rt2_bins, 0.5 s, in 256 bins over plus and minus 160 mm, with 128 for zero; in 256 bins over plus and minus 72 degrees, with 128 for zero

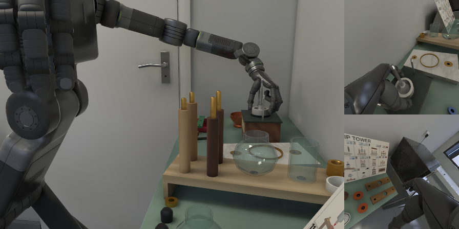R 288 -500 348, 0 0 -100, 50 -87 0, 96, tips 15 -12 123, 21 106 124, 4 106 125, -13 107 122, -28 104 102. L 590 282 118, -21 -29 -93, -82 57 0, 62, tips 16 -7 125, 24 -85 126, 6 -84 125, -10 -42 58, -22 -40 53. Base. Camera 440 -759 377, -15 95 -26, 99 15 -3

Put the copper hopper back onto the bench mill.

0 128 128 128 128 128 128 0 128 128 128 128 128 128 128 128 128 128 128 128 128 128 128 128 128 136 128 128 128 86 127 128 128 128 128 128 128 128 128 128 129 133 128 128 132 128 128 128
